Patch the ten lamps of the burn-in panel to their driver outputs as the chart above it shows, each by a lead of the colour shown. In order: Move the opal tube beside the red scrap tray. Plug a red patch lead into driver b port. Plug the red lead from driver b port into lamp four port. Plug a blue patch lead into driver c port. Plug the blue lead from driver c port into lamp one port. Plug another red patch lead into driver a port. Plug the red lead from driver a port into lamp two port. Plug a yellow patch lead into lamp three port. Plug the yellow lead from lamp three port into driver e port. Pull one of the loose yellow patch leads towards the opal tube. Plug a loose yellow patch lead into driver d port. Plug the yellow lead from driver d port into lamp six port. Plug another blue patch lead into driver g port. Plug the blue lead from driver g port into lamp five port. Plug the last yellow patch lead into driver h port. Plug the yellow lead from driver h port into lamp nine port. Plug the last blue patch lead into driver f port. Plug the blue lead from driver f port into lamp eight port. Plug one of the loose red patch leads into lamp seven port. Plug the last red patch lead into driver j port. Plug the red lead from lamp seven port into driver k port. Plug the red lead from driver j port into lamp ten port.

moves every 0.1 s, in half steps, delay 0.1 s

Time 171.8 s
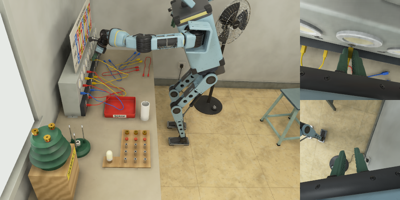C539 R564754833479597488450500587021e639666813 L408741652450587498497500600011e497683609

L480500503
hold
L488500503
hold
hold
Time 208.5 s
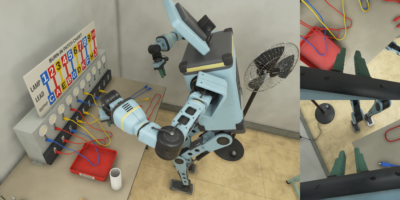C542 R540734577541589481458500409021e578670639 L464705429493597524596500528022e526657368

R435502459498446496500e391506439 L501496474499504499500
R431504458500446497500
R425502452501448496500
R420502448501450496500
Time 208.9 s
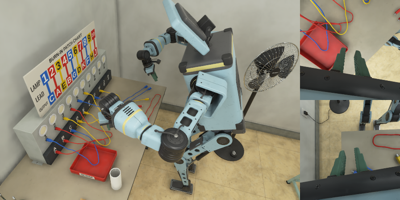C542 R527735569548588496493500400021e554671625 L465705425494597524597499526022e529657366

R410504442500466497500 L500500500
R402504435500486500500e424500398
R402504430e435498392
R406506428e443502386
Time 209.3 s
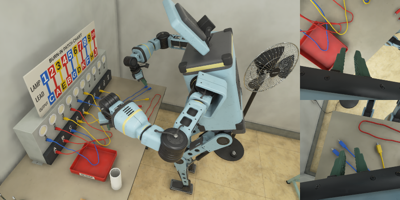C542 R505736554550586509519500402021e535673603 L465705425494597523597499526022e529657367

R446516423
R498528418
R541530432
R570528457
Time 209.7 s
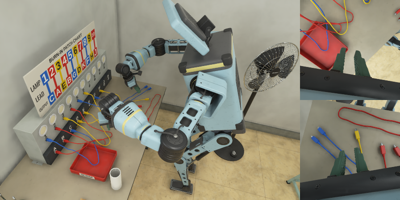C542 R498740537550586510519500402021e526675583 L465705425494597523597499526022e529657367

R565522478e513514528
R546514487e510506519
R525506493
R511504496
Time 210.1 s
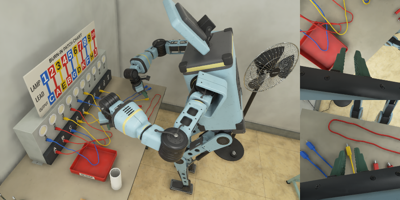C542 R509743532549587509519500402021e529679587 L465704425494597523597500526022e529657367

hold
hold
R498514509
R498530514
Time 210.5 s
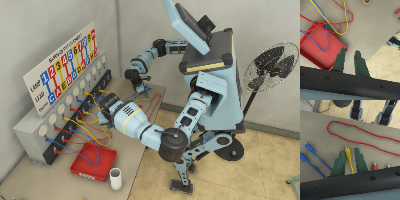C542 R511744532549587509519500402021e529679587 L465705425494597523597499526022e529657367

R499536513500498500500
R498534509
R497526503
R500518500
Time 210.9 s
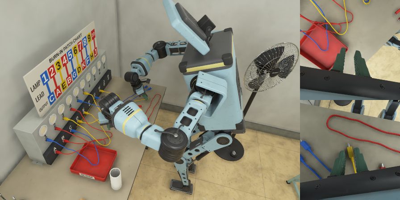C542 R510752535549587510519500402021e530683587 L465705425494597523597500526022e529657367

hold
hold
hold
R500500500500500500478
hold
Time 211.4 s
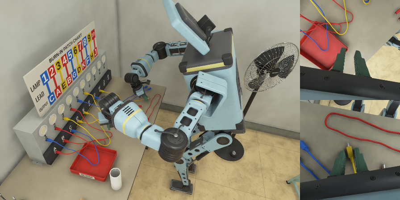C542 R510753534549587510519500402021e530684587 L465705425494597523597500526022e529657367

hold
hold
hold
hold
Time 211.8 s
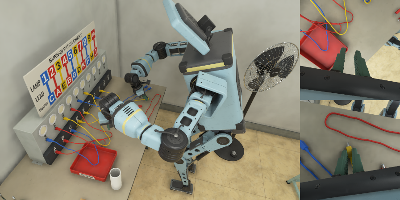C542 R510753534549587510519500402010e530684587 L465705425494597523597500526022e529657367

R499480499500506500500
R497458500500514500500
R492448501500530500500e500474524
R487450499501546499500e505476531
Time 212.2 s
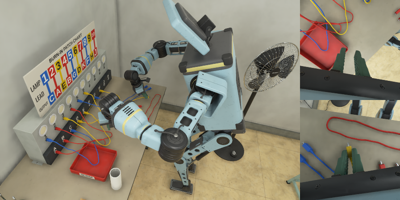C542 R510747534549587506512500401010e530682589 L465705425494597523597499526022e529657367

R480454498499554499500e509482532
R476460500499556499500
R470466503500556500500
R469474505500554500500
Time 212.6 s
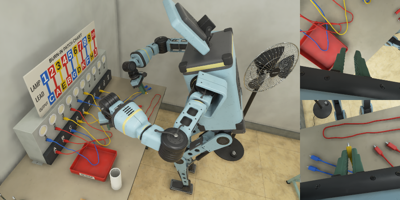C542 R505738534548587486471500404010e532678595 L465705425494597523597500526022e529657367

R466476502500554500500
R465480504500556500500e515492529
R465484506500556500500e516490530
R464484508499556501500e516492530
